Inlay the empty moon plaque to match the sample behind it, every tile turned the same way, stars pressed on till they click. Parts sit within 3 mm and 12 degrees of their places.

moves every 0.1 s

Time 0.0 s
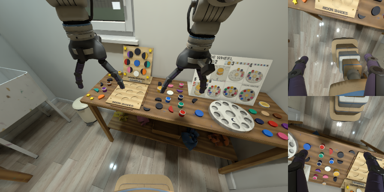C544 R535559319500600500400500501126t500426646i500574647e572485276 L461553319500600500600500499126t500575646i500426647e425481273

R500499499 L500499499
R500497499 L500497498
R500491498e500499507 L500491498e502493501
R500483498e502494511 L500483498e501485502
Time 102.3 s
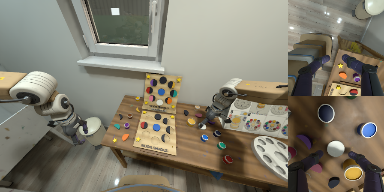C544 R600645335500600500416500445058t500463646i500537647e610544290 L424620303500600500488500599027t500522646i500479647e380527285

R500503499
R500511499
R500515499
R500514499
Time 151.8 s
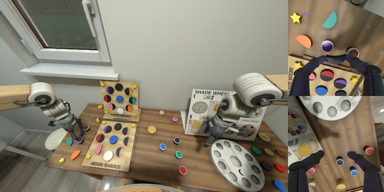C544 R575620301500600500450500414052t500465646i500534647e619529282 L404638317500600501475499597043t500530646i500471646e375539282

L560500465499519500500
L558501466499519500500e527502525
L553504469499517499500e530503525
L544507473499513499500
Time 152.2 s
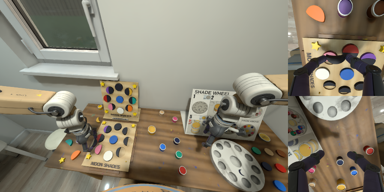C544 R575620301500600500450500414052t500465646i500534647e619529282 L429639303499600501502499600043t500530646i500471646e386540291

L529509481499509499500
L514508490499504499500
L505504496500502499500
hold
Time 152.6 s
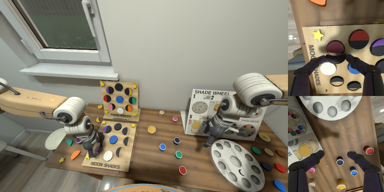C544 R574620301500600500450500414052t500465646i500534647e619529282 L437643298500600500511500599043t500530646i500471646e392544295

L499499499
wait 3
L499499499
hold
L499499499
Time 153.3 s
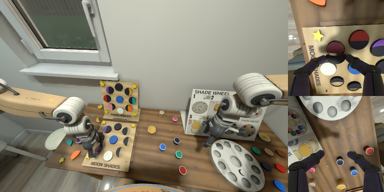C544 R575620301500600500450500414052t500465646i500534647e619529282 L437643298500600500511500599043t500530646i500471646e392544295

hold
hold
L501505499
L503510499
L502510498
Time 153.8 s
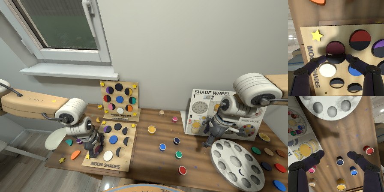C544 R575620301500600500450500414052t500465646i500534647e619529282 L437645298500600500511500599043t500530646i500471646e393546295

L500506499
L498503499
L496502498
hold
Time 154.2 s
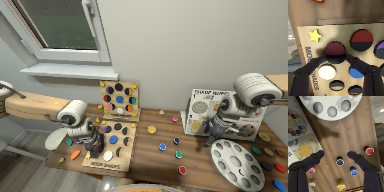C544 R574620301500600500450500414052t500465646i500534647e619529282 L437647298501600500511500599042t500530646i500471646e392547295

L498502499
L498504499
L498504498t500493498i500509498
L498503498t500498500i500503500
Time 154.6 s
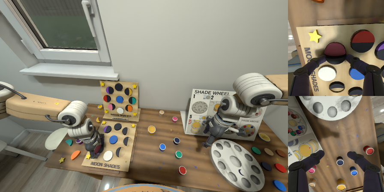C544 R574620301500600500450500414052t500465646i500534647e619529282 L437649298500600500511500599043t500530646i500471646e392548295

Lt500501500i500499500
Lt500503500i500497500
Lt500503500
hold
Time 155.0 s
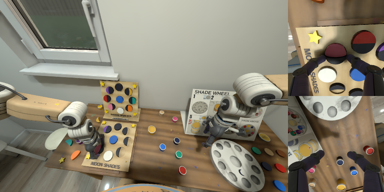C544 R574620301500600500450500414052t500465646i500534647e619529282 L437649298500600500511500599048t500533646i500468646e392548295

hold
Li500499500
hold
Li500499500
hold
L500498499
L500495499
L499490501500499500500t500503500i500497501
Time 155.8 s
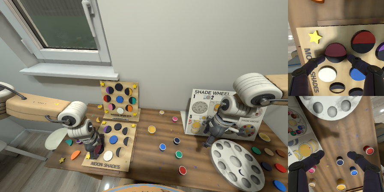C544 R575620301500600500450500414052t500465646i500534647e619529282 L437649298500600500511500599050t500534646i500467646e392548295

L495485511500495500500
L490483522500491500500i500497500
L485486536500487500500
L480491546500484500500
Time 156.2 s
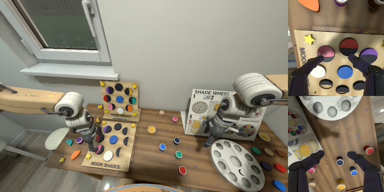C544 R574620301500600500450500414052t500465646i500534647e619529282 L433642308501600500498500600056t500537646i500464647e390543294

L478495550500482501500e507495505
L478498550500481501500e513498508
L478499551501481500500
L479500550501482500500
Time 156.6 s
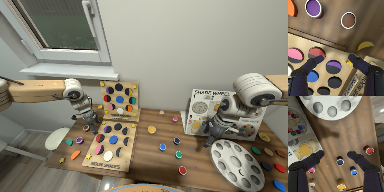C544 R574620301500600500450500414052t500465646i500534647e619529282 L423642331500600499470501595057t500537646i500464646e394543296

L481503544501484500500
L485505537501486501500
L489506525501491501500
L495505513502495501500
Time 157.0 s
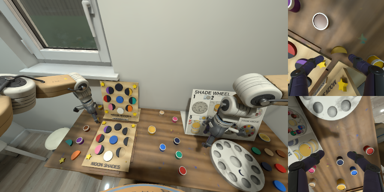C544 R575620301500600500450500414052t500465646i500534647e619529282 L416644347501600499452501587057t500537646i500464646e405547300

L498503504
hold
L499499498
L499499498500500500500
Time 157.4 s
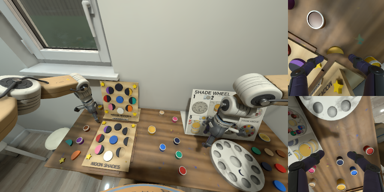C544 R575620301500600500450500414052t500465646i500534647e619529282 L416645349500600500450500587057t500537646i500464646e407549301

hold
hold
hold
hold
L501498497
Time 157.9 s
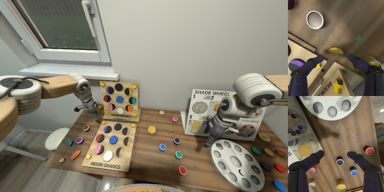C544 R575620301500600500450500414052t500465646i500534647e619529282 L416645349500600500450500587057t500537646i500464646e407549301

L501498496
hold
hold
hold
L500507498
